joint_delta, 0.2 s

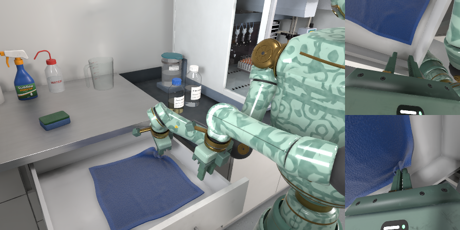R joints 30 -10 36 104 80 142 -93, 382 -439 814, -19 -30 -94, -18 -93 33, 4. L joints 88 -9 -95 81 -126 88 -18, 391 -169 902, 0 -21 -98, -99 -11 2, 30. Torso joints 311. Camera 812 252 1404, -51 -72 -47, -83 56 2

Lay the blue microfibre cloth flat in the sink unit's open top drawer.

R552485539438387514423496 L505591546614478480554500
